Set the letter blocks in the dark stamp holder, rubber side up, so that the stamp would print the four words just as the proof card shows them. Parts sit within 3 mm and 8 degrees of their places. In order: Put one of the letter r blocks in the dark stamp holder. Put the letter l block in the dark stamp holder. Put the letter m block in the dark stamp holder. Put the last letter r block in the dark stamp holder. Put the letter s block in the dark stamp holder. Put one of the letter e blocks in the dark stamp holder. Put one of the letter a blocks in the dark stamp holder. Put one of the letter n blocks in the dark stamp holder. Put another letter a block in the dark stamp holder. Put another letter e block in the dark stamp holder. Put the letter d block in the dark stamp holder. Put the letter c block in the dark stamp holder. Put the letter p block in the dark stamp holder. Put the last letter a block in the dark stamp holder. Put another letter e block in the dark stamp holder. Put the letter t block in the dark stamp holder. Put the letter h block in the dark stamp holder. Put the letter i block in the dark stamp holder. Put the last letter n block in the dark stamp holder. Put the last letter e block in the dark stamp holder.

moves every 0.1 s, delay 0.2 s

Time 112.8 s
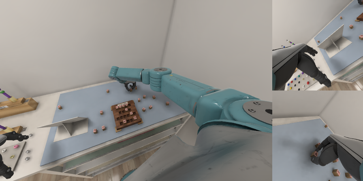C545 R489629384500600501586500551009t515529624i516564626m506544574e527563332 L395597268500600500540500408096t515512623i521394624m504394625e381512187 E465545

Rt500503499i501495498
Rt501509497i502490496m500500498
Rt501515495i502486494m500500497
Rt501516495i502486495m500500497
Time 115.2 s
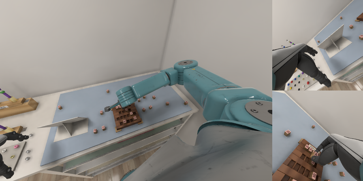C545 R479617334500600500469500595005t515532624i516559626m507545562e555558338 L395597269500600500540500408096t515512623i521394624m504394625e381512187 E465545

R500502500
R500501500
hold
hold
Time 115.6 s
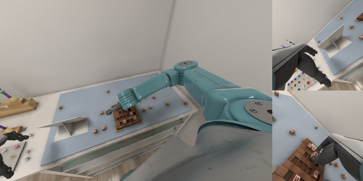C545 R479618332500600500465500594005t515532624i516559626m507545562e555559337 L395597269500600500540500408096t515512623i521394624m504394625e381512187 E465545

R500504500500501501500
R501508499500502501500
R501509499
R500509499500501500500
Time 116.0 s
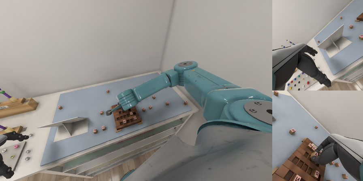C545 R479620332499600500466499594005t515532624i516559626m507545562e555559337 L395597269500600500540500408096t515512623i521394624m504394625e381512187 E465545

R500508500
R500508500
R500507500
R500506500
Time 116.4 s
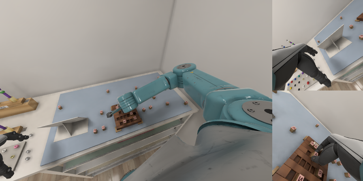C545 R479623332499600500467499594005t515532624i516559626m507545562e555561336 L395597269500600500540500408096t515512623i521394624m504394625e381512187 E465545

R500505500
hold
hold
Rt502512497i502488496
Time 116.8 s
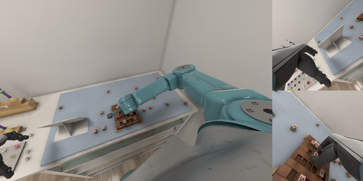C545 R479625332499600500467499594005t515532624i516559626m507545562e555563336 L395597269500600500540500408096t515512623i521394624m504394625e381512187 E465545

Rt501504499i501496499
Rt500499500i500501500
Rt500499500i500501500
Rt500498500i500502500
Rt500498500i500502500
Rt500497500i499503500
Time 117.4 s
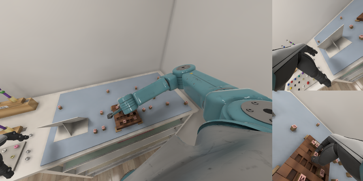C545 R479625332499600500467499594008t515530624i516561626m507545562e555563336 L395597269500600500540500408096t515512623i521394624m504394625e381512187 E465545

Ri499504500m500500502
Rt501500500m500500504
Rt500501500m500499508
R500499500t500501500
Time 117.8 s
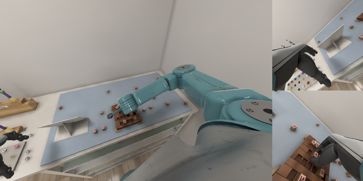C545 R479625332499600500467499594013t515527624i515565626m507545563e555563336 L395597269500600500540500408096t515512623i521394624m504394625e381512187 E465545

R500493500i500501499
R501485501m500500502
R505477505500501500500m499500502e506485504
R511474511500503500500m499500502
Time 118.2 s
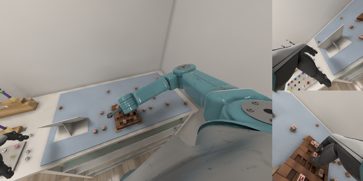C545 R479623332499600500467500594012t515528624i515566625m507544570e555562336 L395597269500600500540500408096t515512623i521394624m504394625e381512187 E465545

R520483519500504500500m500500502
R527494525500505499500m500500502
R533499531500507499500
R535500534500508500500e536489493
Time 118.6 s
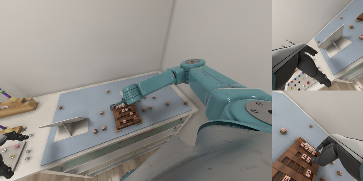C545 R486615338499600500471499596012t515528624i515566625m506544573e561556337 L395597269500600500540500408096t515512623i521394624m504394625e381512187 E465545

R534500533500507500500m500500501e533488492
R531500529500506499500
R524504522500505499500
R517507516500503500500
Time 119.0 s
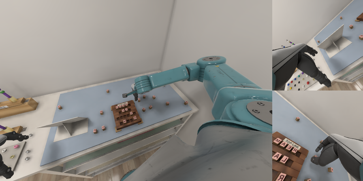C545 R501615352499600500482500598012t515528624i515567625m506544574e576552334 L395597268500600500540500408096t515512623i521394624m504394625e381512187 E465545

R510508510501502500500
R505507505
R502504502
R501502501
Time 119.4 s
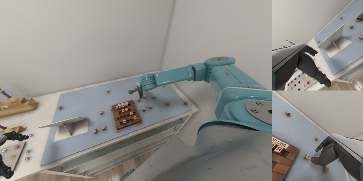C545 R507617358500600501486499599012t515528624i515567625m506544574e582551332 L395597269500600500540500408096t515512623i521394624m504394625e381512187 E465545

R500501500
hold
hold
R497507499499501500500t500497500i500502500
R494515498
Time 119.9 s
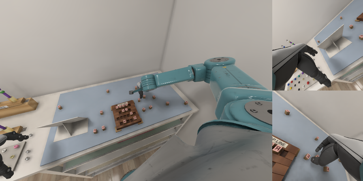C545 R508618359500600501486499599012t515528624i515567625m506544574e582552331 L395597269500600500540500408096t515512623i521394624m504394625e381512187 E465545

R494519498t500498500
R497518499500501500500
R499516500
R500512500
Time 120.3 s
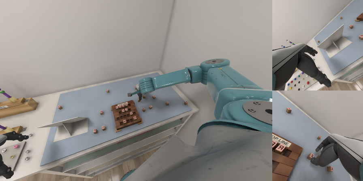C545 R506624358500600500487500599016t515525624i515568625m506544574e580554332 L395597268500600500540500408096t515512623i521394624m504394625e381512187 E465545

hold
hold
R500500500
hold
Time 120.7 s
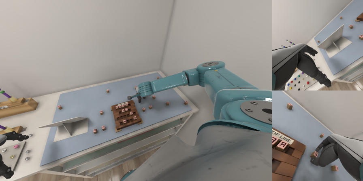C545 R506629358500600500488500599016t515525624i515568625m506544574e578557332 L395597269500600500540500408096t515512623i521394624m504394625e381512187 E465545

Rt500503500i500499500
Rt500505500i500497500
hold
Rt500504500i500497500
Rt500504500i500497500
Ri500496500
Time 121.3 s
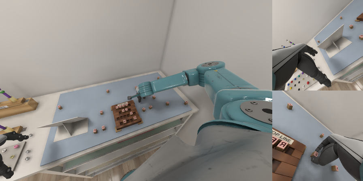C545 R505629358500600500488500599010t515530624i515566625m506544574e578557332 L395597269500600500540500408096t515512623i521394624m504394625e381512187 E465545

Rt500504500
Rt500499500i500501500
Rt501505499i501495499m500500499
Rt501511497i502489497m500500497
R500499500t501515495i502485495
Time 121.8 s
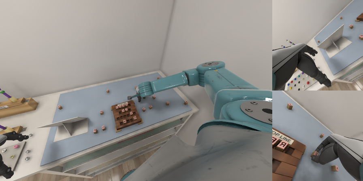C545 R505629358500600500488500599006t515533625i515564625m506544574e578557332 L395597269500600500540500408096t515512623i521394624m504394625e381512187 E465545

R500492500m500500497
R499484499t501515495i502486495m500500497
R495477495500499500500m500500497e499488503
R490474489500498500500m500500497
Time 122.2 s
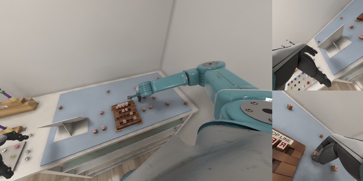C545 R506627358500600500488500599004t515534624i516562625m506544571e579556332 L395597268500600500540500408096t515512623i521394624m504394625e381512187 E465545

R482480479500496500500t502515495m500500497
R475489471500495500500
R470495465499494500500m500500497
R467499462499493500500
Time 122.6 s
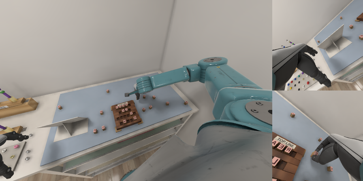C545 R501618353500600500485500599004t515534624i516562625m507544568e577553334 L395597269500600500540500408096t515512623i521394624m504394625e381512187 E465545

R467500460500493500500m500500497e460510506
R467500461500493500500e458508505
R469500464500493500500e458509501
R473500468500494500500e463509499
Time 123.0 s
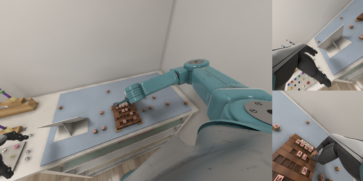C545 R487617337500600500475500597004t515534624i516562625m507544564e562557337 L395597269500600500540500408096t515512623i521394624m504394625e381512187 E465545

R479501475500496500500e471507498
R485502482499497500500
R491503489499498500500
R496504494
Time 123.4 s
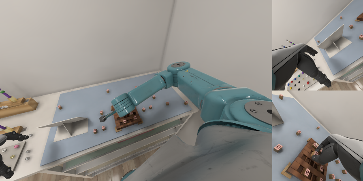C545 R476617323500600500467500594004t515534624i516562625m507544563e547560337 L395597269500600500540500408096t515512623i521394624m504394625e381512187 E465545

R498504498
hold
R500501500
hold
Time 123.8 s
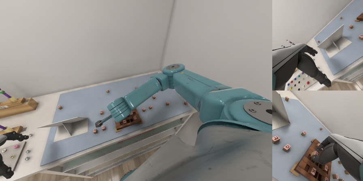C545 R473618319500600499465501594004t515534624i516562625m507544563e543562336 L395597269500600500540500408096t515512623i521394624m504394625e381512187 E465545

hold
hold
R501504500501500500500
R501507500501501500500
R501509499501501500500
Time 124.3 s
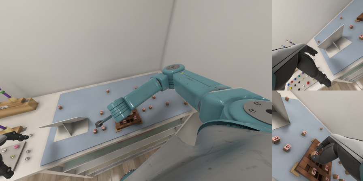C545 R473618320500600499465501594004t515534624i516562625m507544563e543562336 L395597269500600500540500408096t515512623i521394624m504394625e381512187 E465545

R501509499
R500508500
R500507501
R500507500
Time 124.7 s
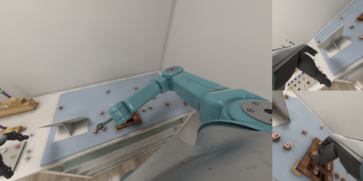C545 R473622319500600501466500594004t515534624i516562625m507544563e543564335 L395597269500600500540500408096t515512623i521394624m504394625e381512187 E465545

R500507500
hold
R500501500
hold
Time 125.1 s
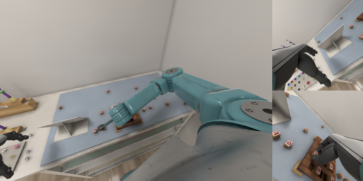C545 R473625319500600501466500594004t515534624i516562625m507544563e543566335 L395597269500600500540500408096t515512623i521394624m504394625e381512187 E465545

hold
Rt501508498i501493498
Rt501500500i500499500
Rt500499500i500501500
Rt500498500i500501500
Rt500498500i500502500
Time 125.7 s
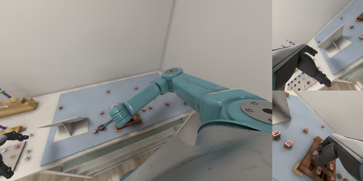C545 R473625319500600501466500594005t515534624i516563625m507544563e543566335 L395597269500600500540500408096t515512623i521394624m504394625e381512187 E465545

Rt500498500i500502500
hold
Rt500497500m500499504
Rt500497500m500499507
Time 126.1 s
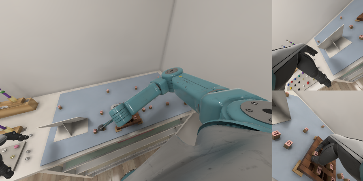C545 R473625319500600501466500594009t515531624i516565625m507544563e543566335 L395597269500600500540500408096t515512623i521394624m504394625e381512187 E465545

Rm500499507
R500496500i500501500m500500503
R500489500t500499500m500500502
R501480504m500500502e502487505
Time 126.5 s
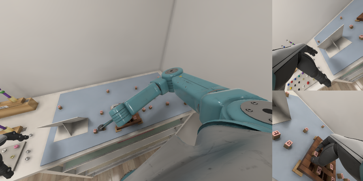C545 R473625319500600501466500594011t515528624i516566625m507543570e543566335 L395597269500600500540500408096t515512623i521394624m504394625e381512187 E465545

R504474511500501500500e507482507
R509478521500502500500m500500502e516483506
R513489532500503500500e525487504
R516498542500505500500m500501502e531488503
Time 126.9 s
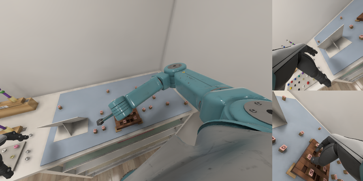C545 R475616323500600501467499594012t515527624i516567625m507543572e545561337 L395597269500600500540500408096t515512623i521394624m504394625e381512187 E465545

R519500548500505500500
R520500550500505500500
R520500551500505500500
R520500551500505500500
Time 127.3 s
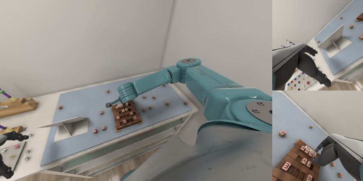C545 R482615341500600500473500596013t515527624i516567625m507543574e557556338 L395597269500600500540500408096t515512623i521394624m504394625e381512187 E465545

R520500552500506501500
R521500552500506501500e515492498
R521500551501505500500e510492499
R519500548501505500500
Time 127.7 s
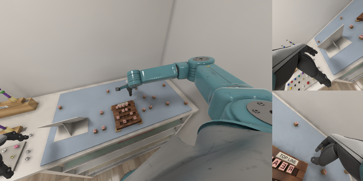C545 R491615364500600499481500598013t515527624i516567625m507544574e567553337 L395597269500600500540500408096t515512623i521394624m504394625e381512187 E465545

R518500544500504500500
R515502537500503500500
R511505528501503500500
R507507518501502500500
